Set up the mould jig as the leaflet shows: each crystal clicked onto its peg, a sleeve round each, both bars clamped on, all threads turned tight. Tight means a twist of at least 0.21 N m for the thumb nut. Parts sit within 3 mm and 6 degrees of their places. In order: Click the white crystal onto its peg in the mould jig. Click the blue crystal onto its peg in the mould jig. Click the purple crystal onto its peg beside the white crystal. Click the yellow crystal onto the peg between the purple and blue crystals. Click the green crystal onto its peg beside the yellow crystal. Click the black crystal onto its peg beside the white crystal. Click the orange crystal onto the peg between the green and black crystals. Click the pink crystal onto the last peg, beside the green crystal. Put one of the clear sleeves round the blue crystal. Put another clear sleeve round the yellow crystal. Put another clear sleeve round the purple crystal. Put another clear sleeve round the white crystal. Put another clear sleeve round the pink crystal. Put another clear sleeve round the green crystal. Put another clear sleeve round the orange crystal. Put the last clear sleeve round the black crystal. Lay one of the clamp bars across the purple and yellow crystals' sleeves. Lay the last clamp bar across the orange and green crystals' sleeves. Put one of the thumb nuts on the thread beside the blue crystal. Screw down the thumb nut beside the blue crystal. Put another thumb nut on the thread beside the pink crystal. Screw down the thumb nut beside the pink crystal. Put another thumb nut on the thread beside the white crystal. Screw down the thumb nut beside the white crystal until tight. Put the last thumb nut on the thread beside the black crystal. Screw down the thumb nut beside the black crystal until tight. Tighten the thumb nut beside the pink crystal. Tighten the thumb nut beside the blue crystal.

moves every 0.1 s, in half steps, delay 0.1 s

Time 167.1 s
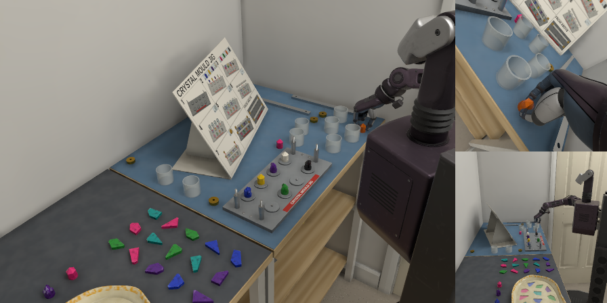C535 R598689543500600501406500533006t513525604i514550605m506536559r492533553l483533548e659628486

Rm500500497r500500498l500500498
R499496497
R499476497500498500500m500500497r500500498l500501498
R497448497500492500500
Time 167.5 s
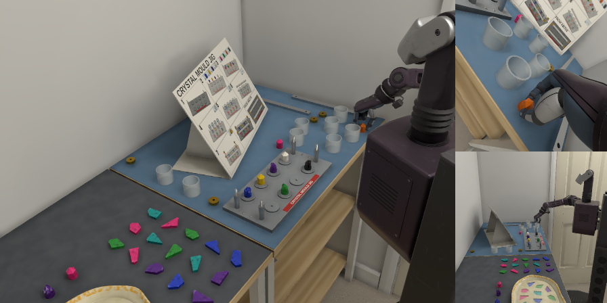C535 R598688543500600501406500533006t513525604i514550605m506536556r492533550l482533545e659628486

R487426485500484500500
R473414472500476500500m500501499r500501499l500501499e498468499
R457422454500470500500
R442440439498468499500
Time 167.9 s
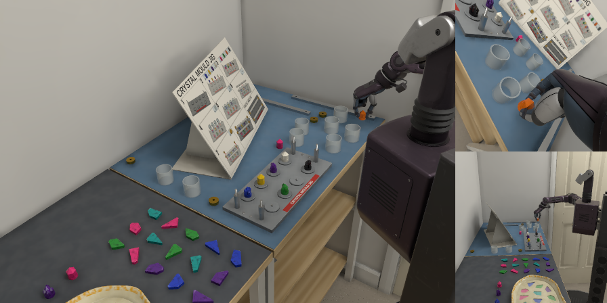C535 R594673539500600501402499520006t513525604i514550605m506537554r492534549l482535544e660623486

R433460430498468499500
R428474426500468500500m500501499r500501499l500500499
R425486422500470500500
R423494422500470500500e467488520
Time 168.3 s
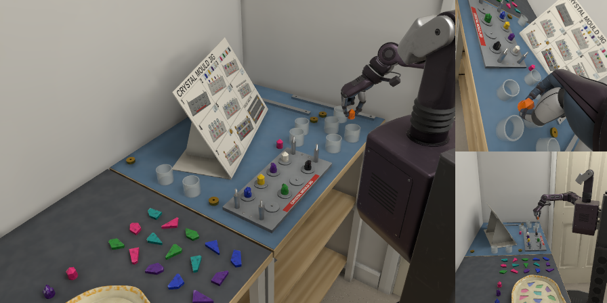C535 R580665525500600501400500497007t513525604i514550605m506538553r492535548l482535543e657620488

R423498422497468501500e462488522
R426498421497468501500t502510497r499501499e460490521
R426500421499470502500
R426500421500470500500
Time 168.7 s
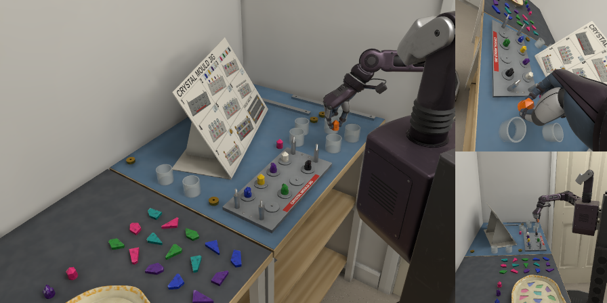C535 R565665508500600500403500475007t513525604i514550606m506538552r492536547l482535543e649618492

R426502421500468500500
R425504422500468500500
R427512423499470502500e424500523
R427520423499470502500e421500519
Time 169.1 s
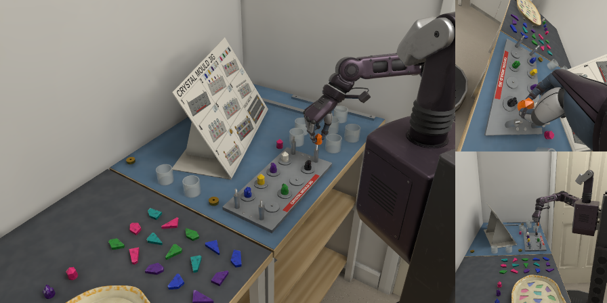C535 R549665492500600501411500454007t514525604i514550606m506538552r491536547l482535543e636617497

R436536432500470500500
R445550442500470500500
R463554461499476502500
R481550478499482502500
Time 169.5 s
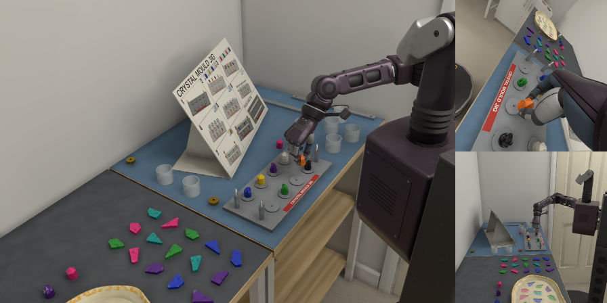C535 R537674479500600500423500436007t514525604i514550606m506538552r491536547l482535543e620620501

R493532490
R498514495500496500500
hold
hold
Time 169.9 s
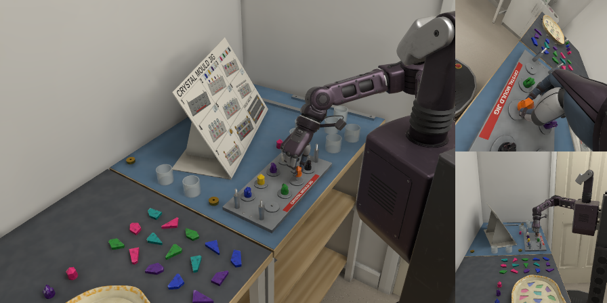C535 R536680478500600500428500431007t514525604i514550606m506538552r491536547l482535543e616625501

R496506498
R494516499
R496520498
R499516497
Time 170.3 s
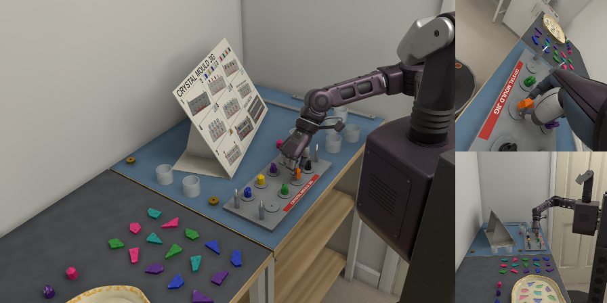C535 R535682478500600500428500431007t514525604i514550606m506538552r491536547l482535543e615626501

R499508497
hold
hold
hold
R499504497t500512496i502487495
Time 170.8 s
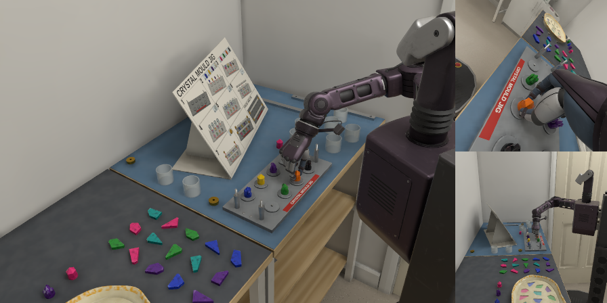C535 R535684478500600500428500431007t514525604i514550606m506538552r491536547l482535543e615627501

R499508497t501518494i503481492m500499501
R499512497t501519493i503480491
R499514497t501520493
R501518498t502520493
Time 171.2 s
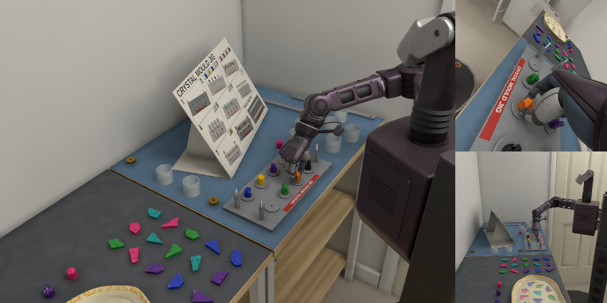C535 R535685478499600500427499431006t513525604i515549605m506537553r491536547l482535543e615628501

R500518500e500502500
R500510500
R500502500
R499496502
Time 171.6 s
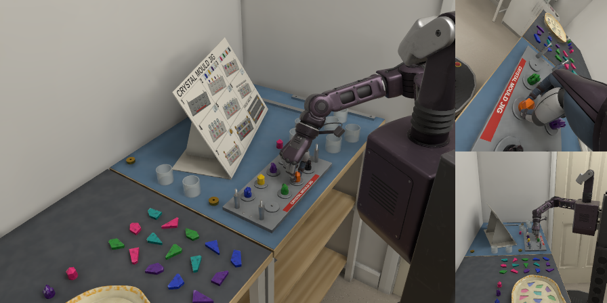C535 R535685477499600500428500431005t512525604i513549605m506537553r491536547l482535543e614627501

R499492502
R498492499
R498492499
Rt502519493i503479491m500501499
hold
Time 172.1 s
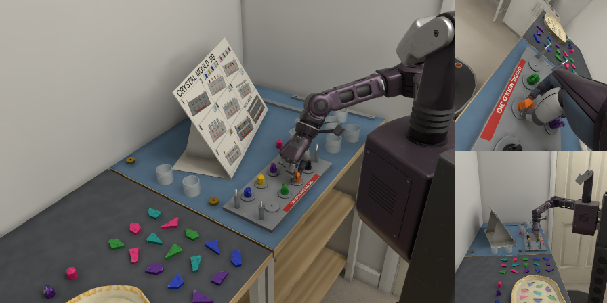C535 R535684478500600500428500431005t512526604i514550605m506537553r491536547l482535543e615627501

hold
hold
R500498496
hold
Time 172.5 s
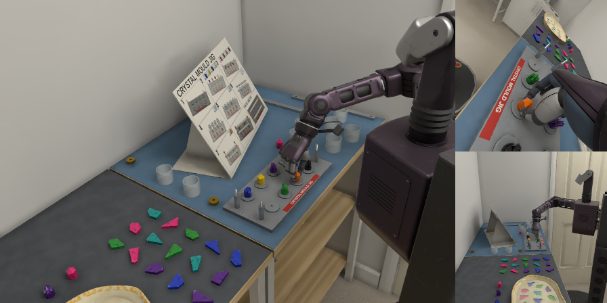C535 R535684478500600500427500431006t513526604i517550606m506538552r491536547l482535543e615627501

hold
hold
R499498497t503519493i500479490
hold
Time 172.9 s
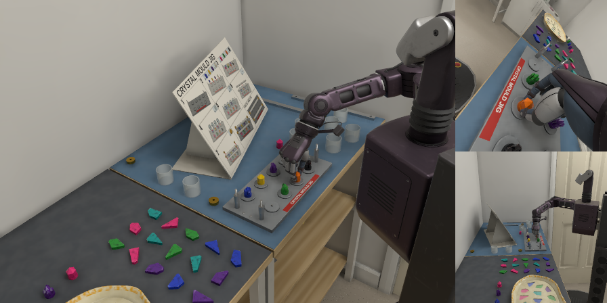C535 R535684478500600500427499431006t512526604i517549606m506538552r491536547l482535543e615627501

hold
hold
R498498499
Rt503515495i502485494
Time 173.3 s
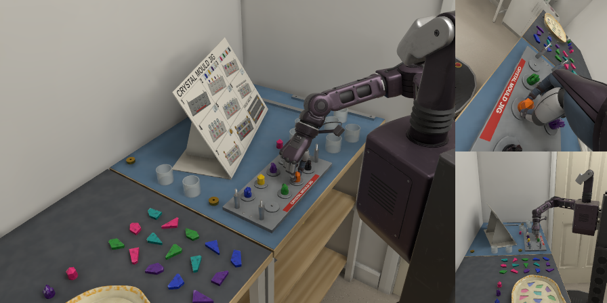C535 R535684477500600500428500431006t512525604i514549605m506538552r491536547l482535543e614627501

R498496499t501505499i501495499
R500492500t500499500i500501500
Rt500497500i500503500
Rt499495500i499504500
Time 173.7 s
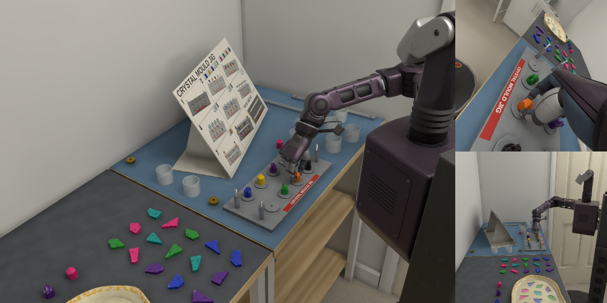C535 R535684478500600500428499431008t512524604i514552606m506538552r491536547l482535543e615627501

Rt500495500i499506499m500499504r500499503l500499503
Rt500498500m500499505
Rm500498507r500498506l501498505
Ri499501500m500499506l501499502
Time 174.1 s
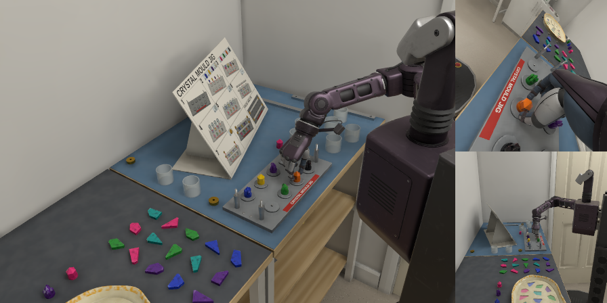C535 R535683478500600500427500431015t512520604i513557605m506537556r491535549l481534545e615627501

Rr500500503
R499494497500502500500m499500503r500500503l500500501
R497474501500514500500r500500502l500499502
R497452507500526500500t500498500i500503500
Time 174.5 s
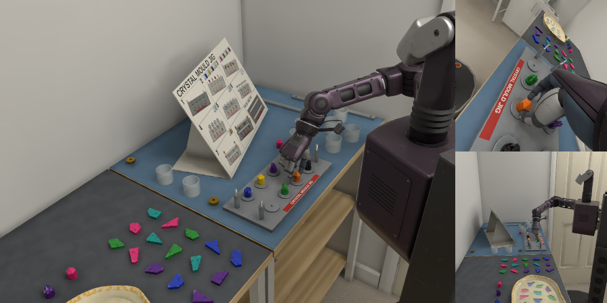C535 R535683478500600500426500432014t512520604i513558605m505536562r491534554l482533547e615627501

R497442521500532500500r500500501l500500501
R496442533500534500500i500502500l501500501
R492452547500536500500t501499500e515460496
R492462558501536498500l500500501
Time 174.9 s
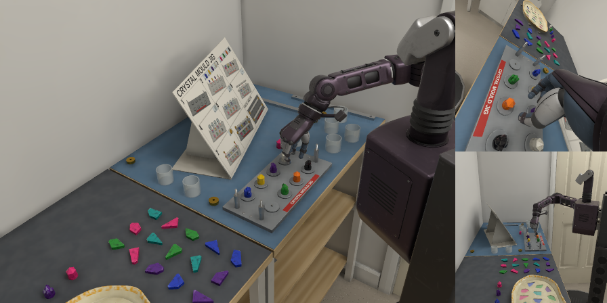C535 R534671483500600500413499451017t512519604i513561605m505536562r491534555l482532549e618619501

R492476562501536498500
R491486564500534500500
R489492568502534501500
R488496569502536501500
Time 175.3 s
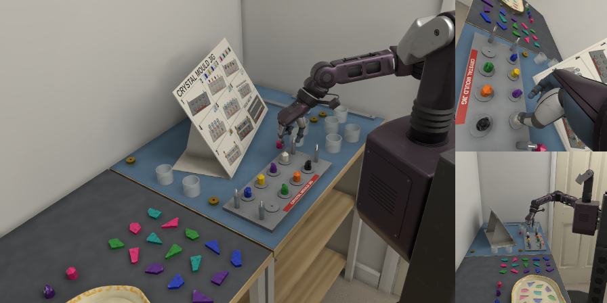C535 R533667497500600499403500475017t513519604i513561605m505536562r491534555l482532550e620615500

R489500568502536501500e489490500
R491502568502536501500
R490506566501534498500
R492514567501536498500
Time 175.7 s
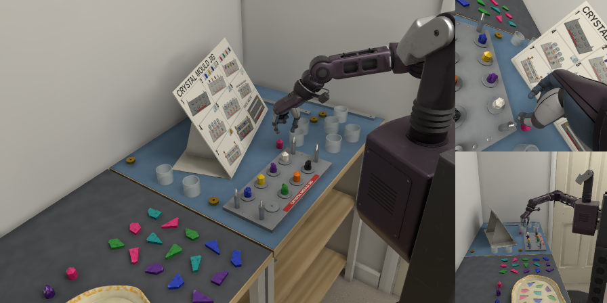C535 R531667512500600500400500500018t513518604i513561605m505536562r491534555l482532550e619613500

R490526561502536501500
R491536553502534501500
R495542535502530501500e482502501
R496542518502526501500e482500501
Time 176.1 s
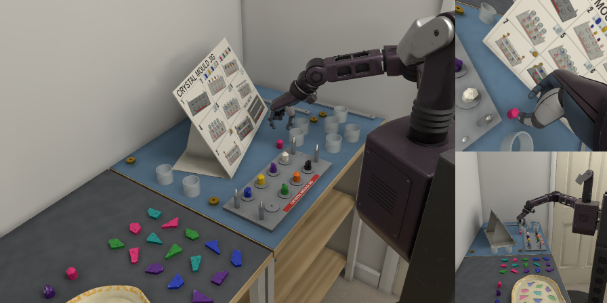C535 R529673524500600499403500525018t513518604i513561605m505536562r491534555l482532550e615615501

R498526505e491502500
Re497506501
hold
hold
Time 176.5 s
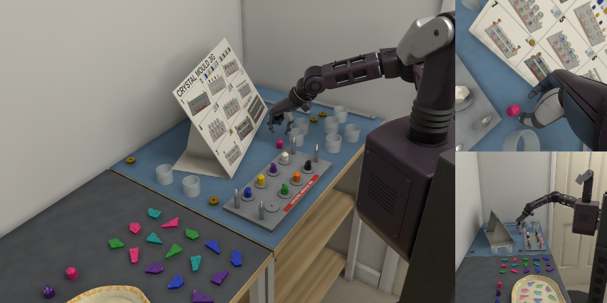C535 R529678526500600500406500533018t513518604i513561605m505536562r491534555l482532550e613615501

R500512496501502498500
R500526496
R500538496
R501540498
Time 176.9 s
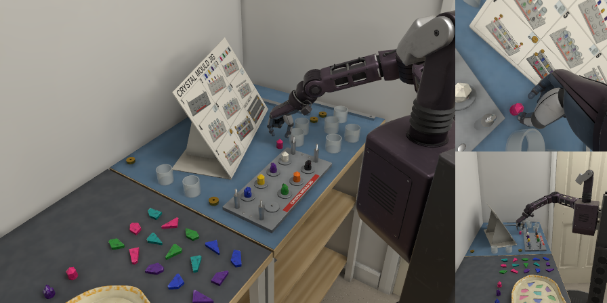C535 R529681526500600500406500534018t513518604i513561605m505536562r491534555l482532550e612617501

R499536497
R499528497
R499514497
hold
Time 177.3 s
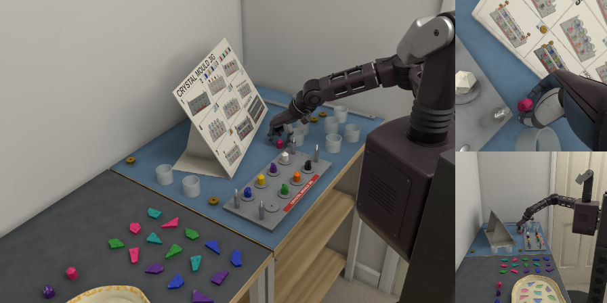C535 R529688526501600500406501534018t513518604i513561605m505536562r491534555l482532550e611621501

hold
Rt500504500i500495500
hold
Rt500504500i500495500
Rt500504500i500495500
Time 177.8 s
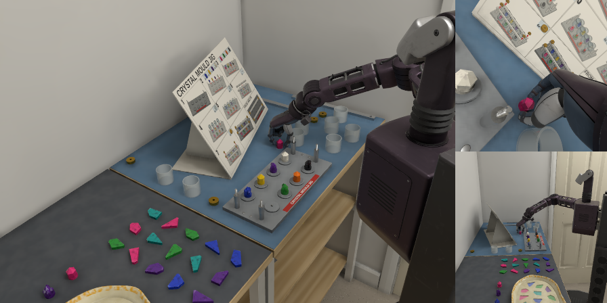C535 R529689526500600500406500534014t513521604i513558605m505536562r491534555l482532550e611621501

Rt500504500i500495500
Ri500495500
Rt499500500i500498500
Rt500505499i501494498m500500499r500500499l501501499
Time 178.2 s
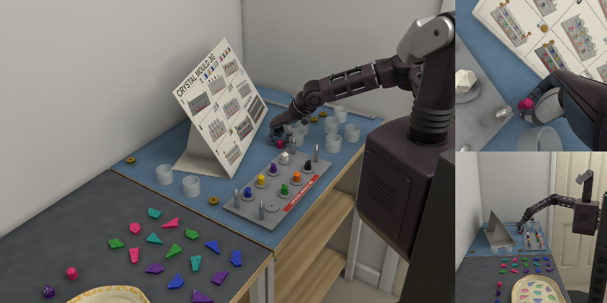C535 R529688526500600500406500534009t513524605i513554606m505536562r491534555l482532550e611621501

Rt501509497i502490496m500500497r500500497l501501498
Rt501511497
Rt501512497i501491497m500500497l501500498
Rm500500497r500500498l501500498
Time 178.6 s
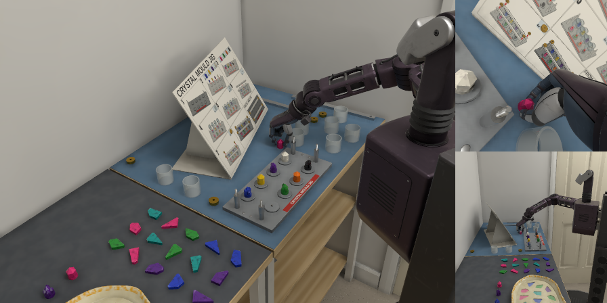C535 R529689526500600500406500534007t513525604i514551605m505536560r491534553l482533548e611621501

Rt502509498i500493499r500500498
Rt502505499i500495499m500500497r500500498l500500498
Rt502504499i500496499r500501498
R499494497i501495499m500501499l500501499
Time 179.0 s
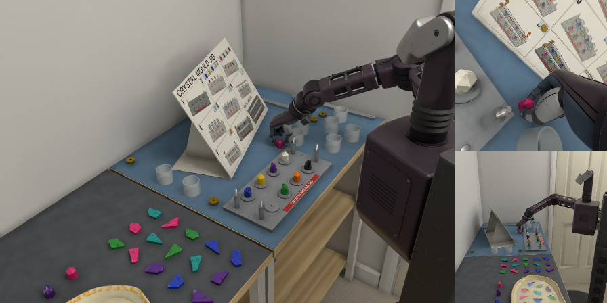C535 R529689526500600500406500534007t512525604i513552606m505536557r492534551l483533546e611621501

R499472493500496500500
R498446486500490500500m500500501e510470498
R493430462500486500500e511458496
R489430438500484500500e511454494
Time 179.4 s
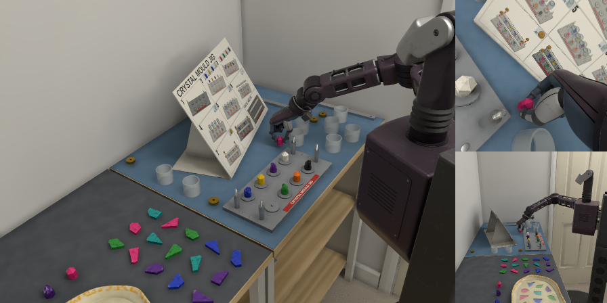C535 R529683525500600500405500531008t513525604i513553606m505537556r492535550l482534545e612618501

R485450416500484500500l500500501e505458494
R483470402500484500500t501506499i500494498
R481488397500484500500t501507498i501493497m500501499l500500499
R480496394498482499500t501508498i501492497m500501498r500501499
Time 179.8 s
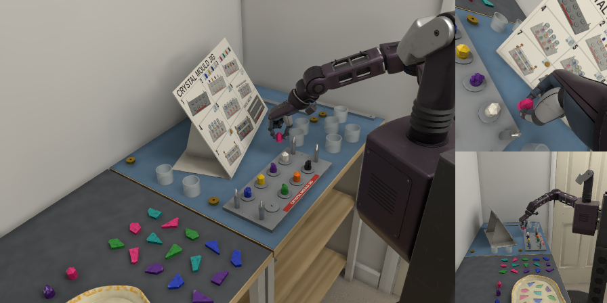C535 R526673509500600501402500520007t513525604i513552606m505536556r492535550l482534546e613610500

R480500394498484499500t501509497i501491497r500501498
R480500392500484500500t501510497i501491497m500500498l500501498
R481500395500484500500t502510497m500500498r500501498
R480500392498482499500e457492494
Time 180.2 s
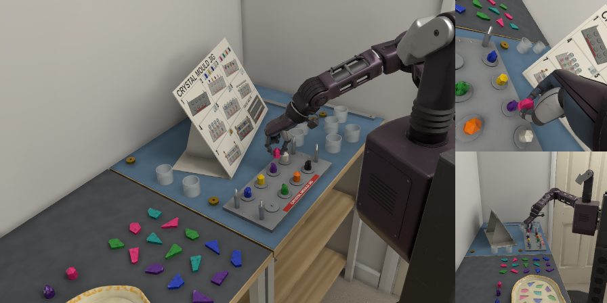C535 R522672488500600501400500509007t513525604i513552605m505537554r492536548l482534544e608607499

R480502394498482499500e450496493
R481504397500484500500e449502492
R483512402500484500500e445512491
R485522412500486500500e445520491
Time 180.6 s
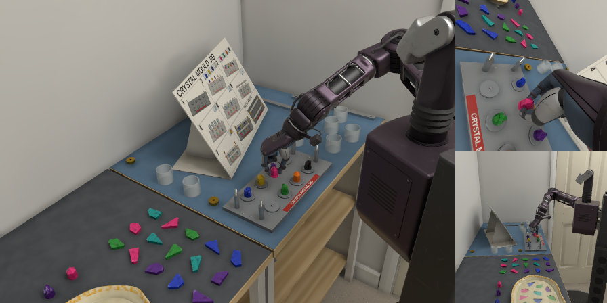C535 R518673466500600500400500497007t513525604i513552605m505537553r492536547l482535543e598607498

R488530440499488502500e460530495
R494534464499492502500t501506499i501494499e475530497
R498524484t500504499i500496499m500500501r500499501l500500501e487520499
R501510494500498500500m500500502r500499502l501499502e497510501
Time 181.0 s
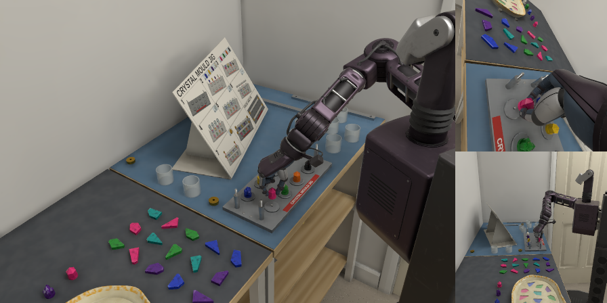C535 R516678453500600500401500488007t513525604i513552605m505537553r492536547l482535543e589612496

Rt501504499m500500503
R498500499r500500502
R498498499
R498500499
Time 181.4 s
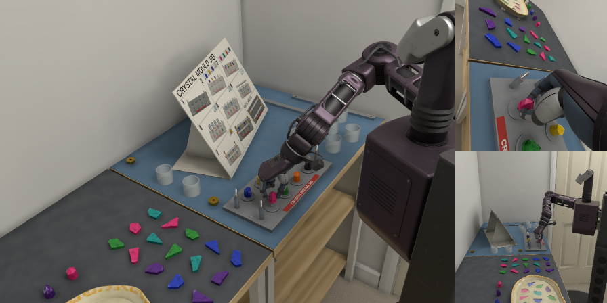C535 R516680452500600500401500487008t513525604i513552605m505537555r492535549l482534545e588613496

R498508499
R498518499
R498520499
R499516497
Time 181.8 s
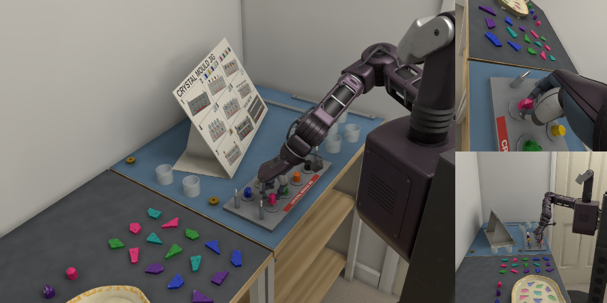C535 R516681452500600500401500487008t513525604i513552605m505537556r492535550l482534545e588615496

R499508497
hold
hold
R501506498t500506499i501494499m500500501l500500501
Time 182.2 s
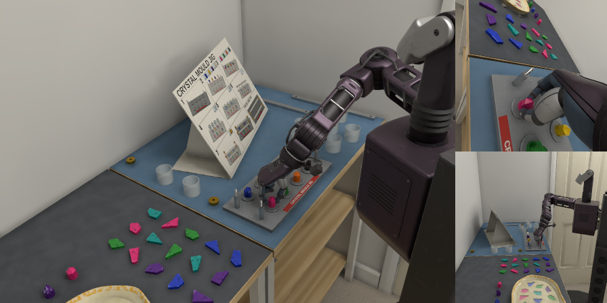C535 R516684452500600500401500487008t513525604i513552605m505537556r492535550l482534545e588617496

R501510498t500509498i501492498m500500499r500500499l500500499
R499512497i501491498r500500498
R498514499t501510497i502490497m500500498
R500518500t502512496i502488496m500500498r500501498l500501499
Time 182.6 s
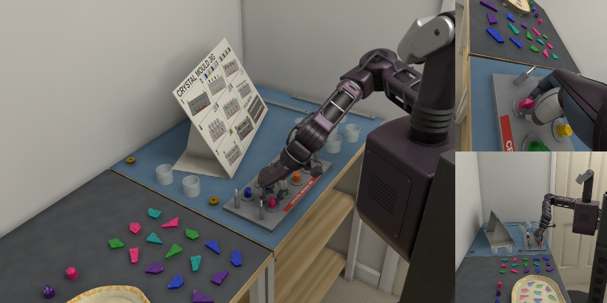C535 R516685452499600500401499487007t513525604i513552605m505537555r492535549l482534544e588618497

R500518500t502515495i502486495l500501499
R500510500t502516495i502484495
R500498500t502518494i503482493
R500492500t503520493i504480492m500501499
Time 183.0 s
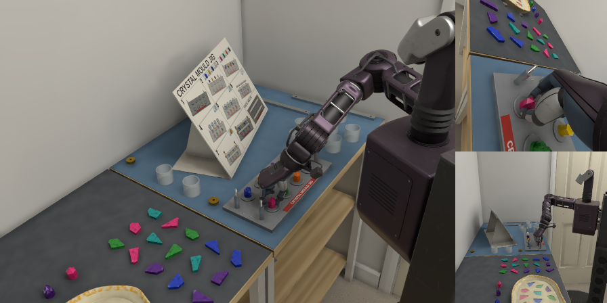C535 R516685452499600500401499487006t513526604i513552605m505537553r492536547l482535543e588619497

R500490500
Rt501517494i502483493
R501492494t499519493i496481491
Rt501520492i496481491
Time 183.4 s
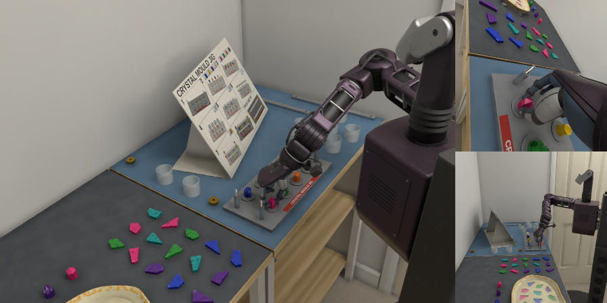C535 R516684452500600500401500487006t514526604i518550605m505538552r492536547l482535543e588618497

R498494504t504519493i502481492
hold
hold
R499500497
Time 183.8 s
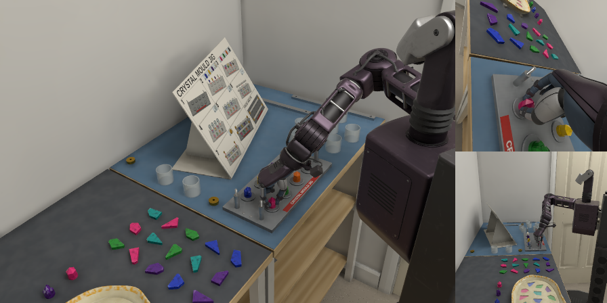C535 R516684452500600500401500487004t515527604i521548605m505538552r492536547l482535543e588618497

Rt502520492i496483491
hold
hold
Rt506519492i503485494
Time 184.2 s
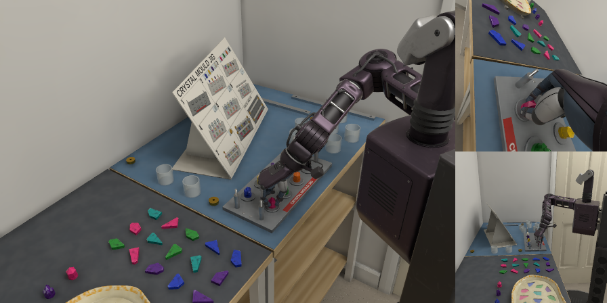C535 R516684451500600500401500487003t513528604i513548604m505538552r492536547l482535543e587618496

hold
Rt504515495i502489496
R499496508t500505499i500496499
R498494510t498498500i499501499
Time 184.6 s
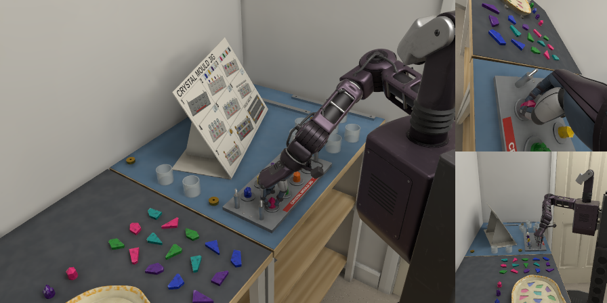C535 R516684451500600500401500486003t515528604i514549605m505538552r492536547l482535543e587618496

Rt498496500i499503500
Rt499495500i499504500
hold
Rt499498500
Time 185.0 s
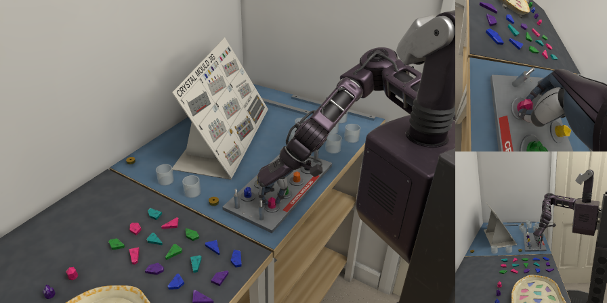C535 R516684452500600500401500487011t514523604i513554605m505538552r492536547l482535543e588617497

hold
Ri500501500m500499504r500498502l500499501
Rt499499500i500502500m500500504r500499503l501498503
R501494498t499495500i499507500m500499504l500498504
R501468498t499483500i499519500m500499505r500499502
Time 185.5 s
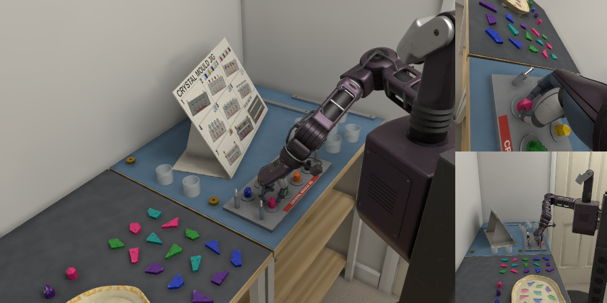C535 R516684453500600500401500487012t513522604i513555605m505537555r492535549l482534544e588617497

R503444503t500483500i500518500m500500504r500498503
R524450529500506500500t500487500m500500505r500498503l500500501
R549474557500512500500m500500503l501500501
R563490579498516499500i500501500r500500502l501500501e594484516
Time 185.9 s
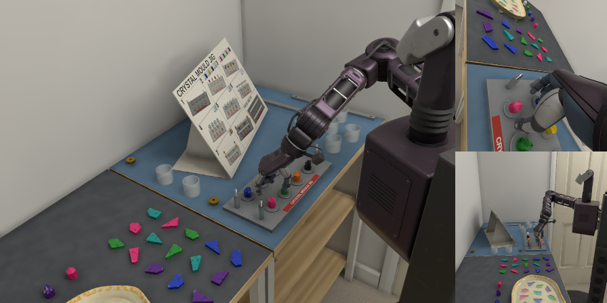C535 R518676455500600500401500489037t513506604i513573605m505537560r492533552l482533547e592610497

R569498586498518499500r500501502l500500501e601484510
R569500586501518498500r500500501l500500502e600494506
R570500584501518498500r500500501e599496499
R571498587501518498500e600496492
